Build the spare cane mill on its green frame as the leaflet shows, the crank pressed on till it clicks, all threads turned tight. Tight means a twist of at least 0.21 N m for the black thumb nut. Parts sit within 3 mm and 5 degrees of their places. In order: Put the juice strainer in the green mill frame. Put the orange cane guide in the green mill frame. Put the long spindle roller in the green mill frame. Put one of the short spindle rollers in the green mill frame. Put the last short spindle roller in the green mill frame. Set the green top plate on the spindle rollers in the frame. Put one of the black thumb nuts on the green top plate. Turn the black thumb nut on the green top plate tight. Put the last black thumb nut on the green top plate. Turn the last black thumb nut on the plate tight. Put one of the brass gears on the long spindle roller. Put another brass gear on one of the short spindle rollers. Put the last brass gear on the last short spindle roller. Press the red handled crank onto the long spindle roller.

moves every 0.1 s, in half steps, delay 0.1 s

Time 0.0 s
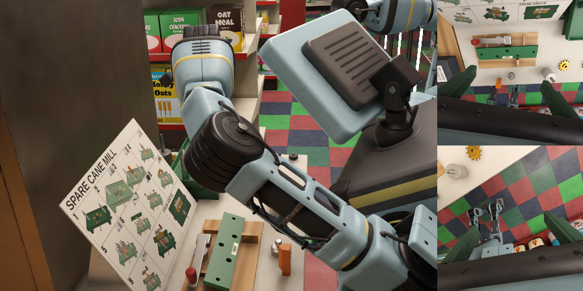C526 R574615550499600500543500590110e648577564 L488615487500600500543500590110e497585414

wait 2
B501498500
B502495500
B503492500
B503489500
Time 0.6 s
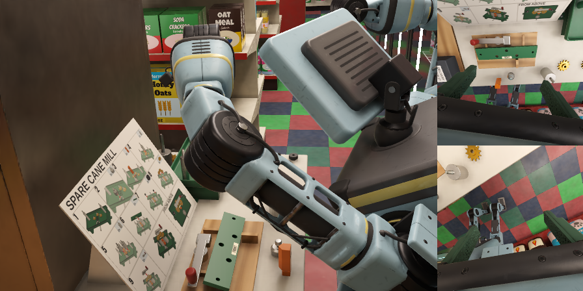C526 R574615551499600500543500590110e648577565 L488615488500600501543499590110e497585415

B504487500
B505485501
B506483501
B507481500
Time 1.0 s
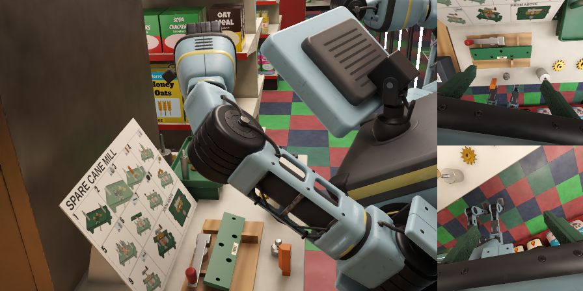C526 R575615557499600500543500590110e649577571 L489615494500600500543500590110e498585421

B508478500
B508476501
B508474501
B509472500
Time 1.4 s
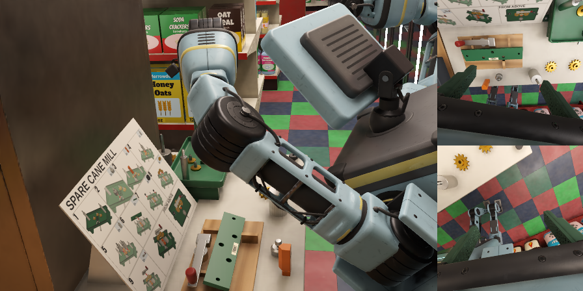C526 R576615567499600500543500590110e650577581 L490615504500600500543500590110e499585430

B510471500
B511469501
B511468501
B512466501
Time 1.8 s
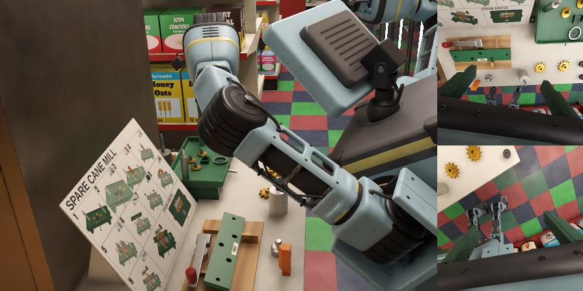C526 R578615581499600500543500590110e651577594 L491615518500600500543500590110e500585443

B512465501
B513463501
B513462501
B513462501
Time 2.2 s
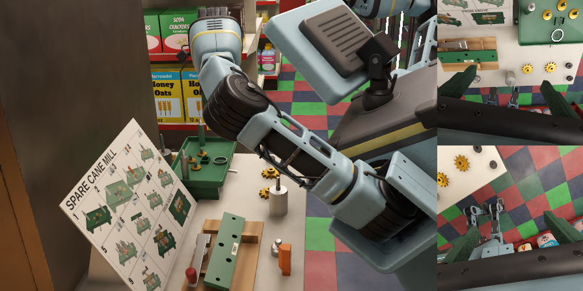C526 R579615597499600500543500590110e653577610 L493615534500600501542500591110e502585459

B513462500
B513460500
B514460501
B514460501
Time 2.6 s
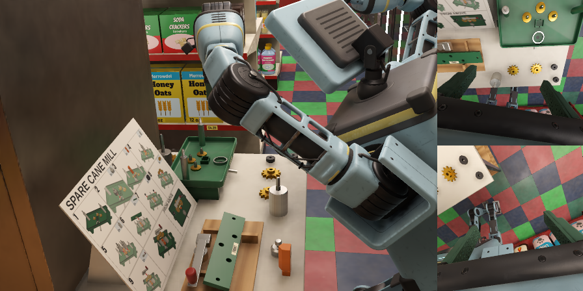C526 R581615617499600500542500591110e655577633 L496615554500600500542500591110e505585481

B514460501
B514459501
B514459501
B513460501
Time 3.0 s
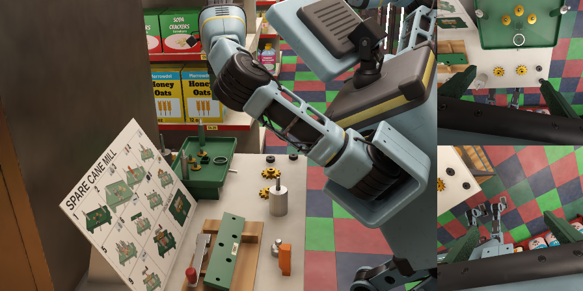C526 R583615633499600500542500591110e656577647 L497615569500600501542499591110e506585495

B513462501
B513462501
B513463501
B512464501
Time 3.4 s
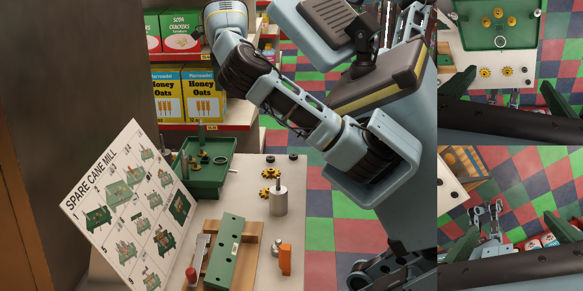C526 R584615651499600500542500591110e658577665 L499615587500600500542500591110e508585512

B512465500
B512465500
B511467501
B511469501
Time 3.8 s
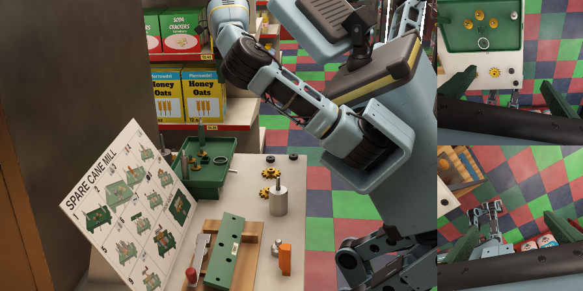C526 R586616669499600500542500591110e660577685 L501615605500600500541500591110e511585532

B510471501
B510472500
B509474500
B508476501
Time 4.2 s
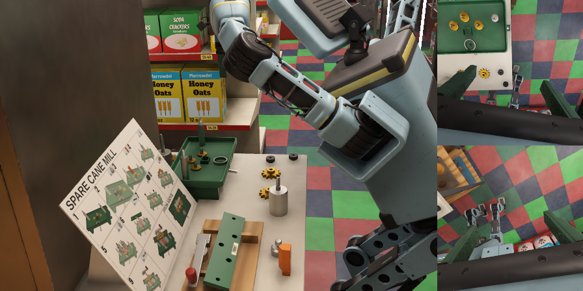C526 R587616680499600500542500591110e660577695 L502615616500600500541500591110e512585542

B507478501
B506481500
B506483500
B505485501
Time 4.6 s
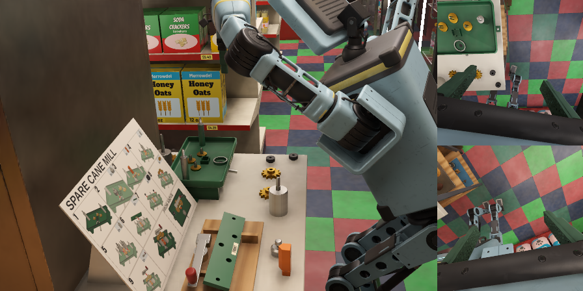C526 R588616690499600500542500591110e661577705 L503615625500600500541500591110e513585552

B504488501
B504490500
B503493500
B502495500
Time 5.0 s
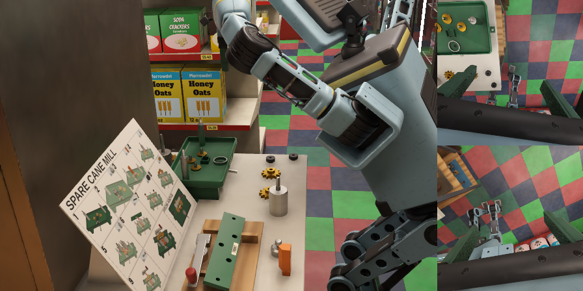C526 R588615695499600500541500591110e662577711 L503615631500600500541500591110e513585558

hold
hold
hold
hold
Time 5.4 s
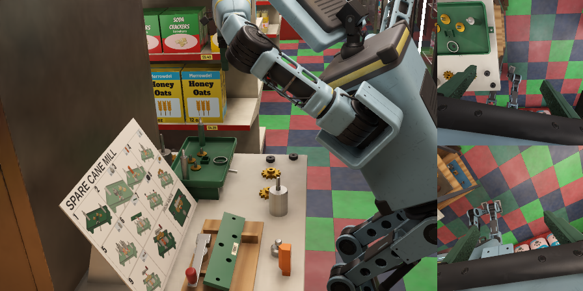C526 R588616696499600500541500591110e662577712 L503615631500600500541500591110e513585559

hold
L500502498500500500497
L503508479500496500500
L507514458500494500490
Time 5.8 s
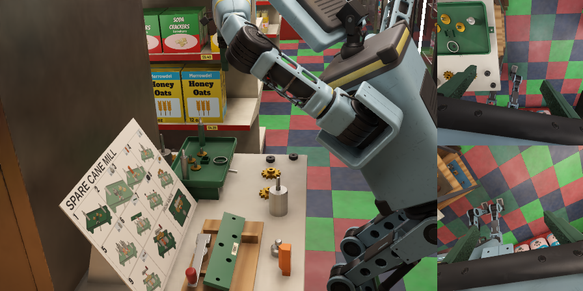C526 R588616696499600500541500591110e662577712 L503615631500600500541500591107e513585559

L509522432500490500500
L512530413500488500493
L512536403500486500500e493514396
L514536400500484498493e501516394
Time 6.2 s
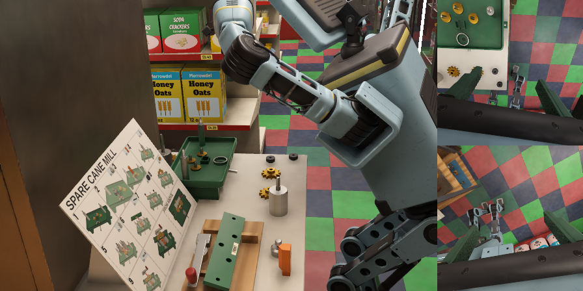C526 R588616696499600500541500591110e662577712 L505621615499600501533500594093e510587544

L516536398500484498500e505522396
L516536398500486498493
L514536400498486498500e506544404
L514536400498484500493e509554409
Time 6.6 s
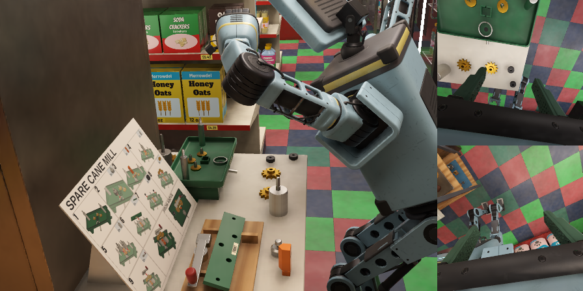C526 R588615696499600500541500591110e662577712 L508629593500600501522499597079e511592521

L514536398498484500500e521554405
L514536398500486498492e533550405
L516536398500486498500e540554408
L516536400498484500493e537568419
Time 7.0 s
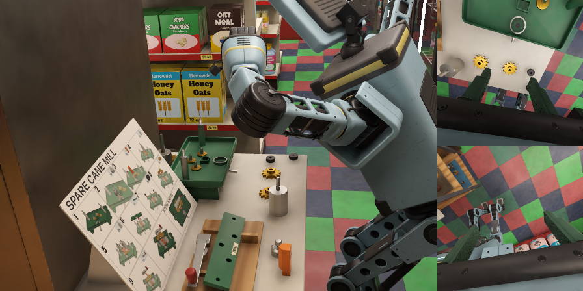C526 R588615696499600500541500591110e662577712 L511637571500600501511499599064e515603500

L514536400498484500500e548572419
L512536401500486498493e562566421
L514534400500486498500e569566428
L514536400498484500493
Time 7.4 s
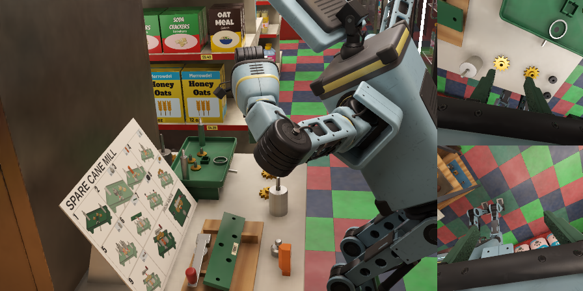C526 R588615696499600500541500591110e662577712 L514645549500600501500499600050e526618481

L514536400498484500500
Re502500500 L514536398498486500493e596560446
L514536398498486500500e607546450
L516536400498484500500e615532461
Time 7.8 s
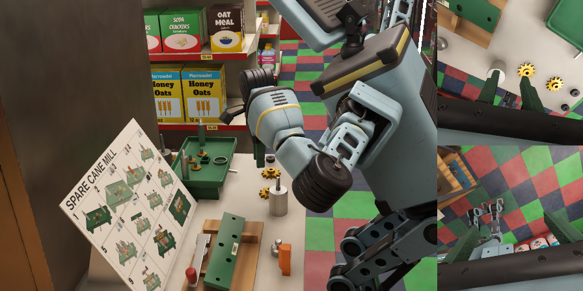C526 R588616696499600500541500591110e662577712 L517653527500600500488499599036e545633468

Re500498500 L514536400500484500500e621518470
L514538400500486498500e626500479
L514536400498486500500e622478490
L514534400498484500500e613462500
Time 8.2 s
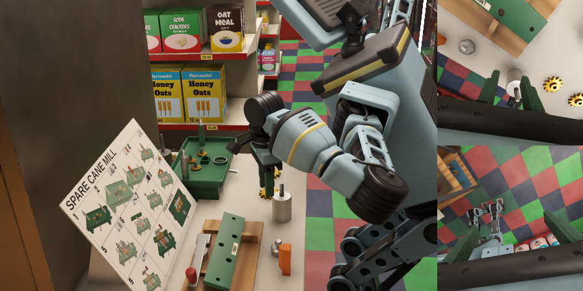C526 R588616696499600500541500591110e662577712 L520661506501600501477499597036e571637461

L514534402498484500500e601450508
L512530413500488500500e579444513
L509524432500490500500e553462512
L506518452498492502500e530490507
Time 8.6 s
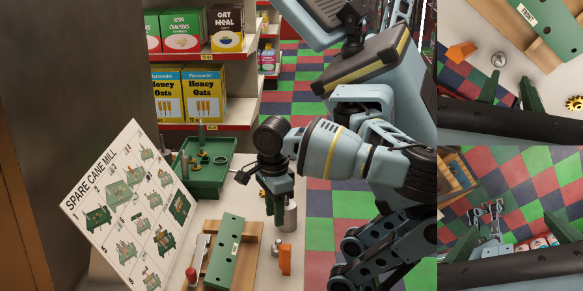C526 R588616696499600500541500591110e662577712 L522668486501600501467500594036e593627462

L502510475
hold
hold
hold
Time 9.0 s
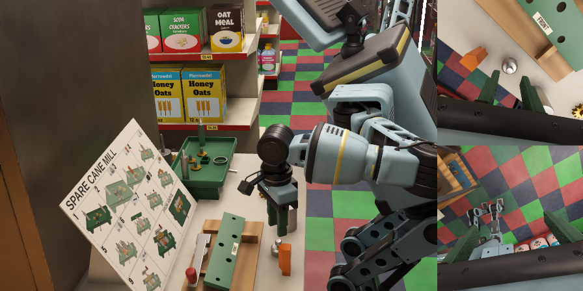C526 R588615696499600500541500591110e662577712 L523670481500600500465500594036e597625462

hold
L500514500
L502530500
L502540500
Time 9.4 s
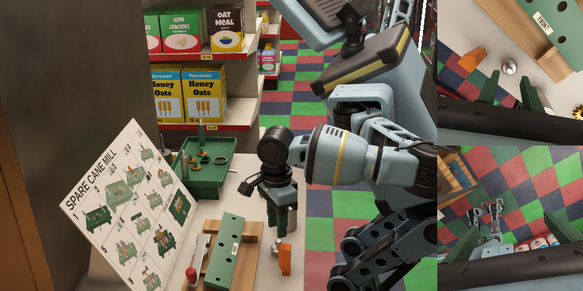C526 R588616696499600500541500591110e662577712 L523672481500600500465500594036e597625462

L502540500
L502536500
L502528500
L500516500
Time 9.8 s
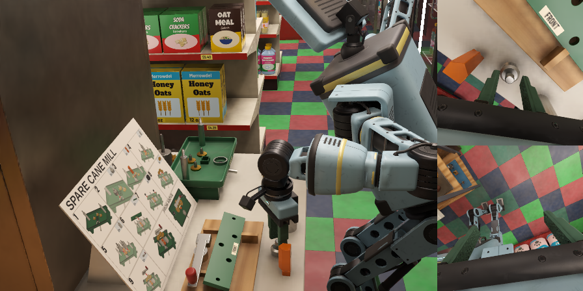C526 R588615696499600500541500591110e662577712 L523680481500600500465500594036e598626463

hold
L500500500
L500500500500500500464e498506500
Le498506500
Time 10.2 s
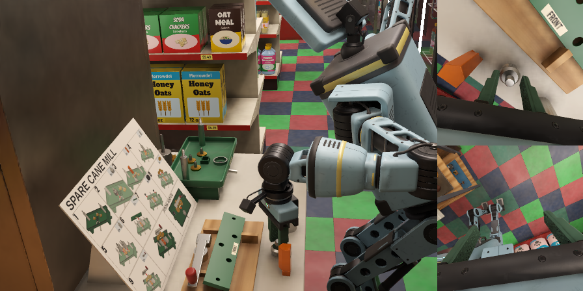C526 R588616696499600500541500591110e662577712 L523682481500600500465500594029e598626463

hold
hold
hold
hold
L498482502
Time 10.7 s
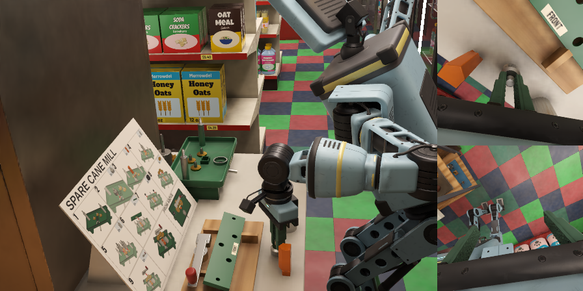C526 R588615696499600500541500591110e662577712 L523682481500600500465500594014e598627463

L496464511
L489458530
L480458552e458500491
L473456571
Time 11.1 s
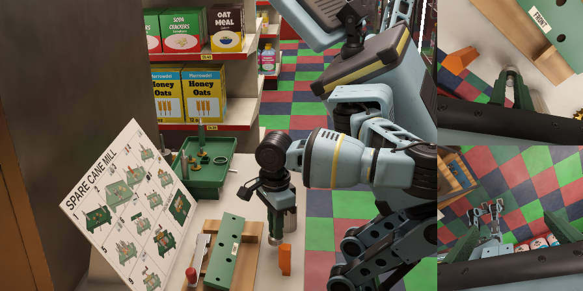C526 R588615696499600500541500591110e662577712 L521674486500600500465500594014e596625462

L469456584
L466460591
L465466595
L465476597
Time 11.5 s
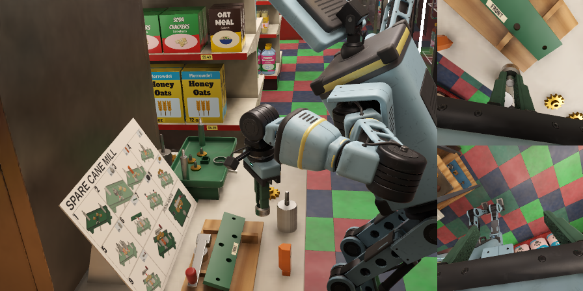C526 R588616696499600500541500591110e662577712 L515665504500600499465501594014e579625461

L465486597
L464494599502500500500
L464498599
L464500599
